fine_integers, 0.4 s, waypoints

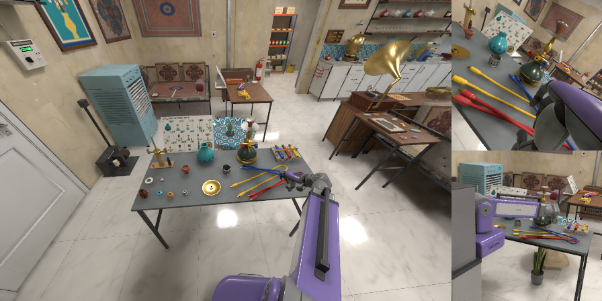R 603 -137 129, 10 22 -97, 89 41 18, 23, tips 16 18 106, 16 78 105, 6 36 87, -9 31 78, -18 32 70. Base. Camera 40 174 858, 76 4 -65, 5 -100 0
60282,-13700,12946,-16393,-26109,-3764,2342,1647,1843,10606,1625,7784,10533,622,3587,8712,-858,3108,7834,-1807,3229,7030,0,0,0

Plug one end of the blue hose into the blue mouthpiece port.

59873,-5710,6946,-14953,-26551,-4504,1393,1693,2484,10405,1687,6993,10523,622,3601,8670,-901,3125,7823,-1744,3203,6949,-1,10,0
